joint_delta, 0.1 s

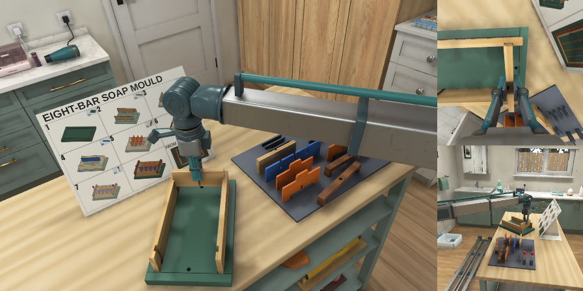R joints 54 92 246 226 0 -92 -18, 604 -750 95, 1 0 -100, -58 -81 0, 11. Torso joints 618. Base. Camera 810 -191 657, -35 -70 -63, -85 52 -10

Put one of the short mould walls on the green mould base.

R500488500500500512500489 B500500500
